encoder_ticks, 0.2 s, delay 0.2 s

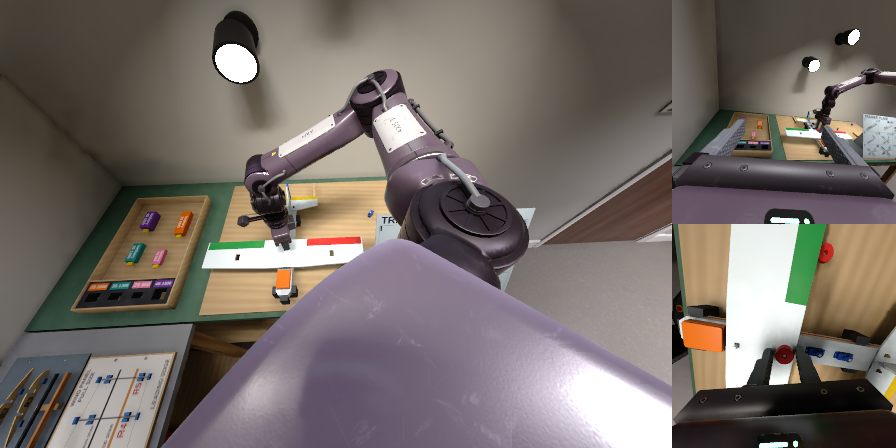R joints 89 50 -118 99 -62 -5 -97, 452 -257 98, 0 0 -100, 82 -57 1, 33. L joints -33 67 44 93 -59 61 -136, 448 398 402, 48 -88 -7, -87 -48 11, 110. Torso joints 830. Base. Head -53 55. Camera 98 -57 730, 34 -46 -82, -80 -60 0
3060,2614,710,3170,1345,1989,942,33,1672,2807,2548,3106,1372,2741,497,110,830,0,0,2048,1442,2672

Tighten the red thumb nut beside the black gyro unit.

3129,2594,625,3183,1385,2024,526,33,1674,2807,2557,3109,1366,2738,503,110,825,0,0,2048,1442,2672
